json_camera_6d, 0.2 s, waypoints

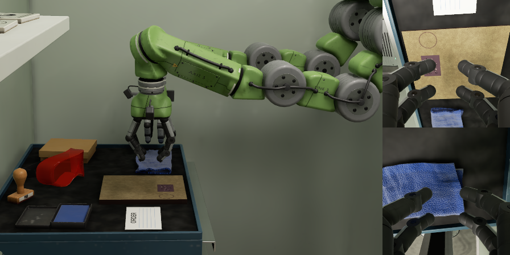R -104 24 1800, -2 97 24, 3 -24 97, 32, tips 19 -24 147, 18 24 146, -18 24 147, -18 -24 147. L -93 59 1462, -2 95 32, -100 -2 0, 26, tips 18 21 146, 18 -21 147, -18 -21 146, -18 21 146. Camera 518, 2 -97 -24
{"right": {"position": [-0.104, 0.024, 1.800], "rotation": [-0.999, -0.026, 0.027, 0.032, -0.235, 0.971], "gripper": 0.032, "thumb": [0.019, -0.024, 0.147], "index": [0.018, 0.024, 0.146], "middle": [-0.018, 0.024, 0.147], "ring": [-0.018, -0.024, 0.147]}, "left": {"position": [-0.093, 0.059, 1.462], "rotation": [-0.007, 0.322, -0.947, -1.000, -0.018, 0.001], "gripper": 0.026, "thumb": [0.018, 0.021, 0.146], "index": [0.018, -0.021, 0.147], "middle": [-0.018, -0.021, 0.146], "ring": [-0.018, 0.021, 0.146]}}

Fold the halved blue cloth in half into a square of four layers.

{"right": {"position": [-0.102, 0.037, 1.804], "rotation": [-0.999, -0.026, 0.027, 0.032, -0.235, 0.971], "gripper": 0.032, "thumb": [0.019, -0.024, 0.147], "index": [0.018, 0.024, 0.146], "middle": [-0.018, 0.024, 0.147], "ring": [-0.018, -0.024, 0.147]}, "left": {"position": [-0.093, 0.059, 1.462], "rotation": [-0.006, 0.322, -0.947, -1.000, -0.018, 0.001], "gripper": 0.026, "thumb": [0.018, 0.021, 0.146], "index": [0.018, -0.021, 0.146], "middle": [-0.018, -0.021, 0.146], "ring": [-0.018, 0.021, 0.146]}}
